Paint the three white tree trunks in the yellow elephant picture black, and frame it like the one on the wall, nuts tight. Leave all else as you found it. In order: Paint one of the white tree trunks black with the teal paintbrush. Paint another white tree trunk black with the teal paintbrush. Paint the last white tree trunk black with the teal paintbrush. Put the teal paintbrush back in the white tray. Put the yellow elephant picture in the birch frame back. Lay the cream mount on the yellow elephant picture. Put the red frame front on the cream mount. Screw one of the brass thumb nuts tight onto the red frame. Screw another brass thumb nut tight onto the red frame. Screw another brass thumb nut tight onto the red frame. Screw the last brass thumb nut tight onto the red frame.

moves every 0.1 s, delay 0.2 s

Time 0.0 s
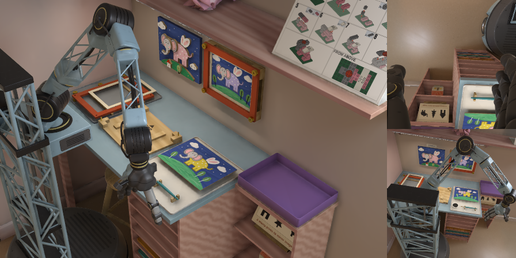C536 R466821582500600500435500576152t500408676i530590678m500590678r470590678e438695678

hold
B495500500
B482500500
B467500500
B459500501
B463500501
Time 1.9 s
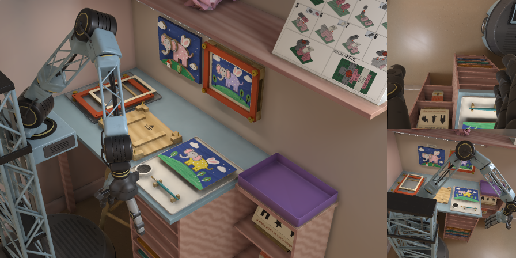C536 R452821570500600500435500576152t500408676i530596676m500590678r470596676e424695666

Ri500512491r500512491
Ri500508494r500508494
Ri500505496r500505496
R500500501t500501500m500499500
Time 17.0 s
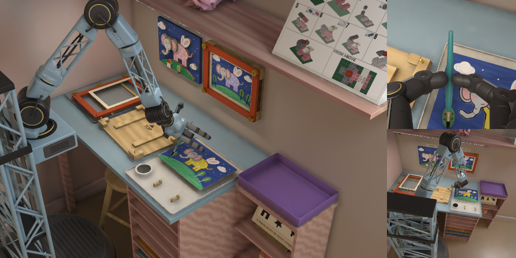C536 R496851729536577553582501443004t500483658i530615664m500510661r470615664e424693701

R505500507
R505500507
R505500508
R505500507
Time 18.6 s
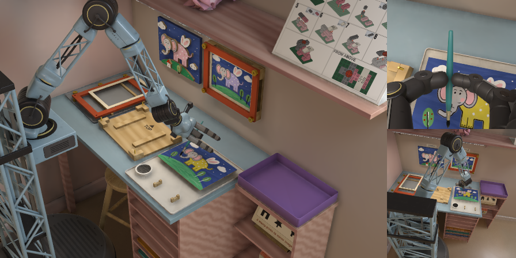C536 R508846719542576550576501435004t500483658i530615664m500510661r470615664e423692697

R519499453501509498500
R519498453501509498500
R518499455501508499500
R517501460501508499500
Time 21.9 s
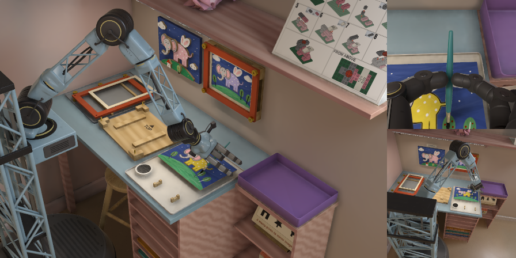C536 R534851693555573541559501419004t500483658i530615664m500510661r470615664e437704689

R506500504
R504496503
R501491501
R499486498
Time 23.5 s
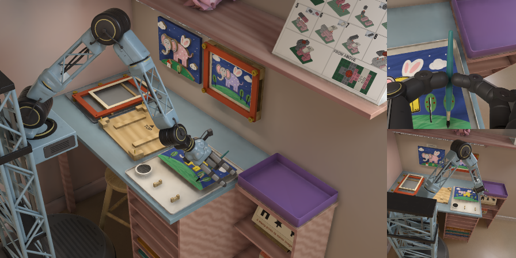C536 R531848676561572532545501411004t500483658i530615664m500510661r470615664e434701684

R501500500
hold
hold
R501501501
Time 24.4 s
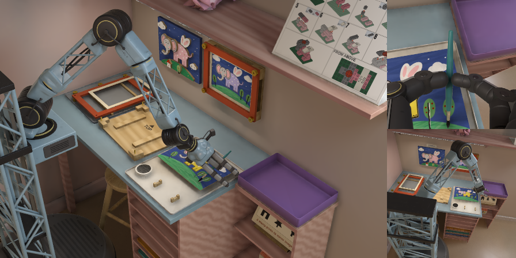C536 R534849677561572532545501411004t500483658i530615664m500510661r470615664e436703684

R508500504
R508500504
R508500504
R507501504
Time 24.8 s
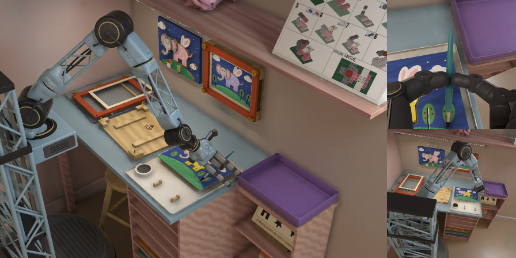C536 R536850678561572532545501411004t500483658i530615664m500510661r470615664e437704685

R507501503
R507500503
R508500503
R507501504
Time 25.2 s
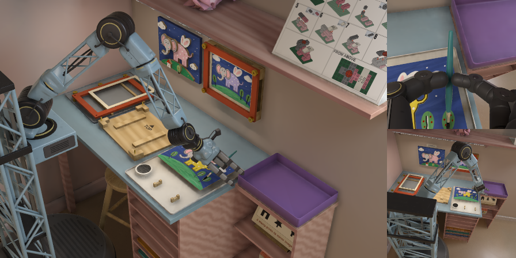C536 R540850680561572532545501411004t500483658i530615664m500510661r470615664e438705685

R507501504
R508500504
R508500503
R507500503
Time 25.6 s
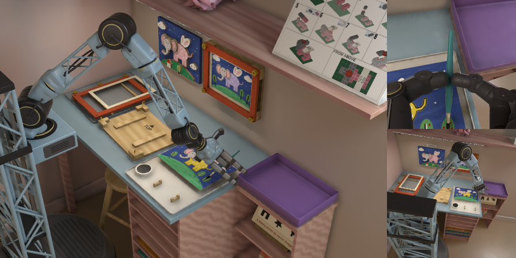C536 R543851681561573532545501411004t500483658i530615664m500510661r470615664e439706686

R504496502
R501491502
R498486501
R493484501500498500500e490489503
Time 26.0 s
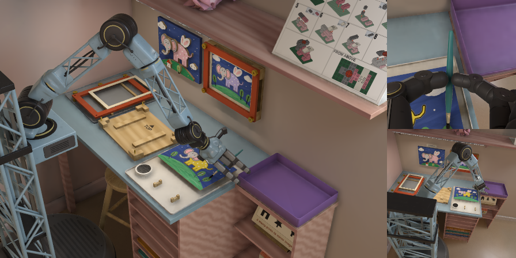C536 R546851682561573532545501411004t500483658i530615664m500510661r470615664e440707686

R476489503500495500500
R459496505500492500500
R453499506500490500500
R458501506501490500500
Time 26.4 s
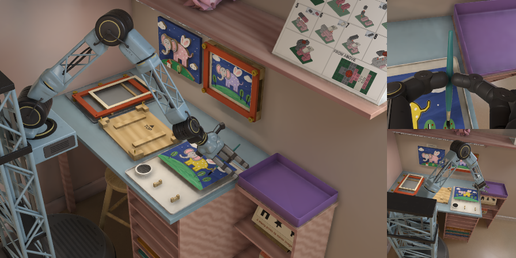C536 R541845683560572534548501412004t500483658i530615664m500510661r470615664e436702687

R475507505501494500500
R492511504
R502509504500499501500
R505503503
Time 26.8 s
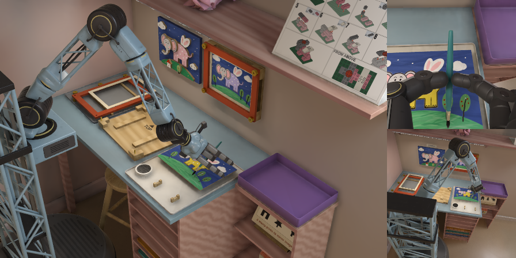C536 R524845685557572541558500419004t500483658i530615664m500510661r470615664e431698685

R504501502
R504502503
R503501502
hold
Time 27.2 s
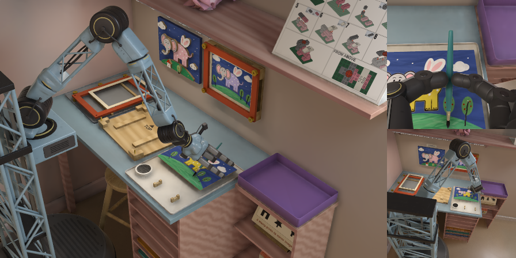C536 R526848687556572541559501419004t500483658i530615664m500510661r470615664e433700685

R500499500
hold
hold
R501501501
R502503501
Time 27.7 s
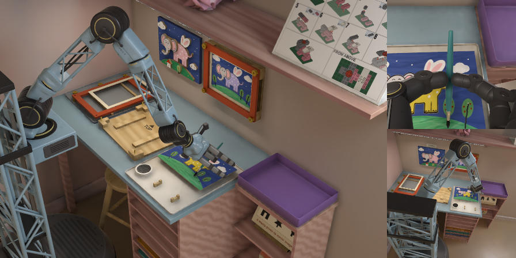C536 R526848687556572541559501419004t500483658i530615664m500510661r470615664e433700685

R503504502
R504503502
R505502503
R506501504
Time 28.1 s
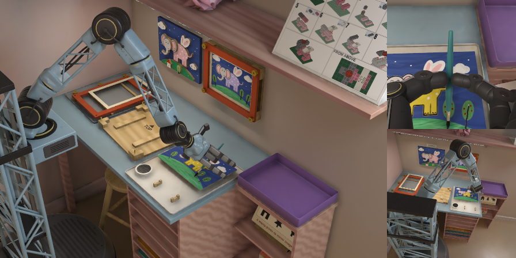C536 R527849688556572541559501419004t500483658i530615664m500510661r470615664e434701686

R506501505
R506501505
R507501505
R507500505
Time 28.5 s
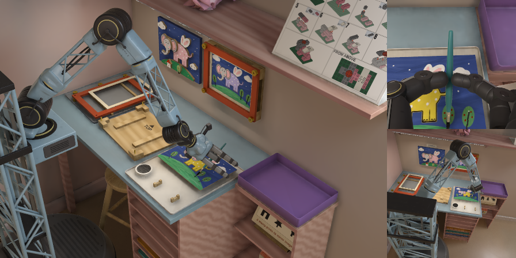C536 R530850690555572541559501419004t500483658i530615664m500510661r470615664e436702686

R506500504
R506500504
R507501504
R507501505
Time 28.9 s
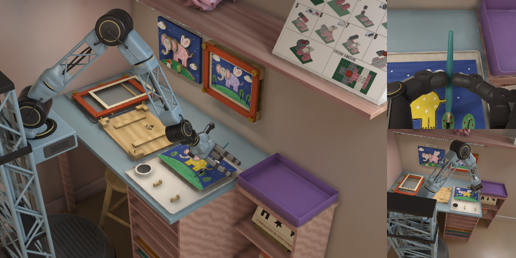C536 R533850692555572541559501419004t500483658i530615664m500510661r470615664e437703687

R506500505
R506500505
R507500505
R506500504
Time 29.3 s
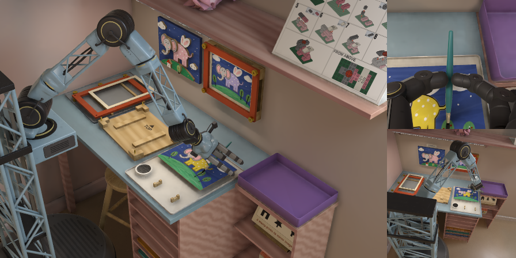C536 R536851694555572541559501419004t500483658i530615664m500510661r470615664e438705688

R504496503
R501492500
R500490496
R500491491
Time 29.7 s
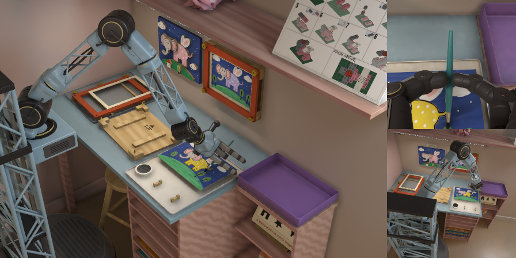C536 R538850695556572541559501419004t500483658i530615664m500510661r470615664e438705689

R500495485
R500499480
R501501478
R501501480
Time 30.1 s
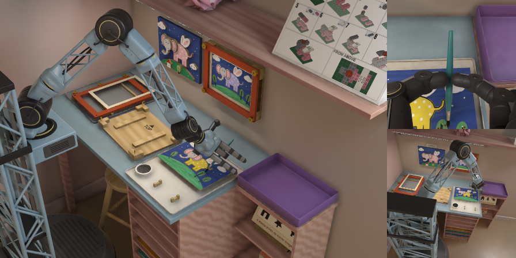C536 R538847691556572541559501419004t500483658i530615664m500510661r470615664e437703687

R502501488
R504502496
R504503501
R504503502
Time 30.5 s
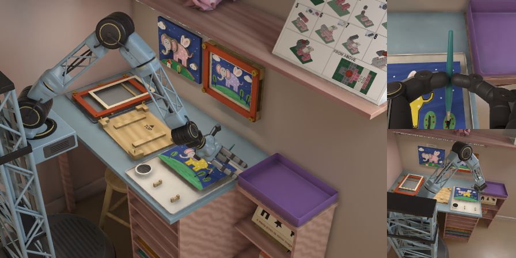C536 R539847684556572541559501419004t500483658i530615664m500510661r470615664e438705684

hold
R501500501
hold
hold
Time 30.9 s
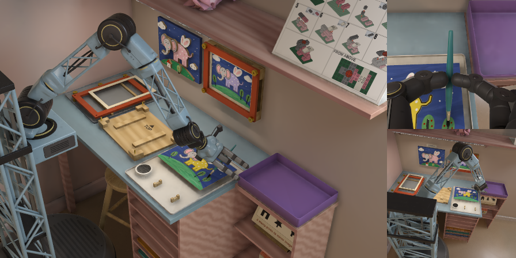C536 R540848684555572541559501419004t500483658i530615664m500510661r470615664e439706684

R501501501
R502503501
R503503501
R503503501
R503502502
R503501502
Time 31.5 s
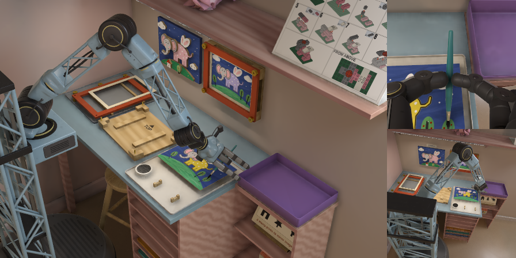C536 R541849685555572541559501419004t500483658i530615664m500510661r470615664e440707684

R503500502
R503500501
R503501501
R503501501
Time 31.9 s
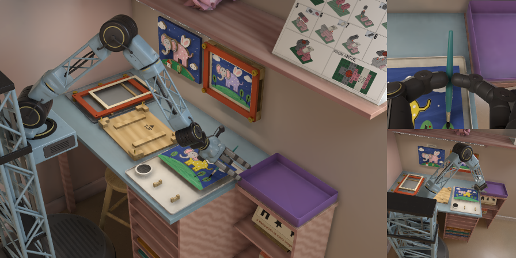C536 R543850686555572541559501419004t500483658i530615664m500510661r470615664e441708684

R502497501
R501493501
R500487500
R498484500500501500500
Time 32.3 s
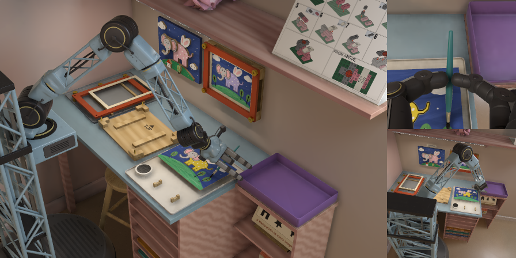C536 R544850686555572541559501419004t500483658i530615664m500510661r470615664e441708685

R486488497499509501500
R471497494498517503500
R460502493498522505500
R457505492498525505500
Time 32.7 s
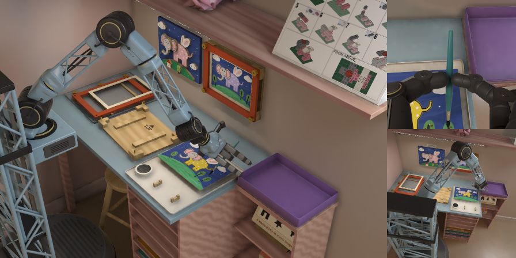C536 R542845685557573538555501416004t500483658i530615664m500510661r470615664e437703686

R457506493497525505500e480484533
R459507493497524506500e482488538
R461506493497523506500
R461506492498523506500
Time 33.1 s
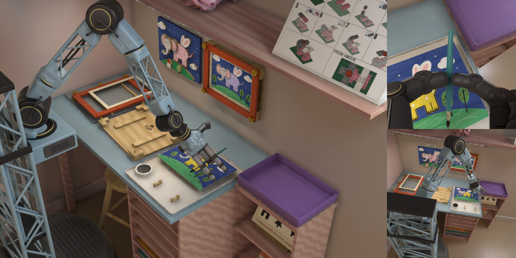C536 R525846681562577515523501403004t500483658i530615664m500510661r470615664e427695696

R461506493498524505500
R460506493499525505500
R458506493499525506500
R457506491499526506500
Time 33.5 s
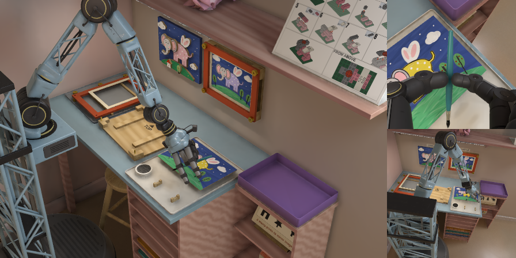C536 R508849676557582492489499401004t500483658i530615664m500510661r470615664e420692711

R457507490500527506500
R458507491501527507500
R457507489501527507500
R458507490501527506500
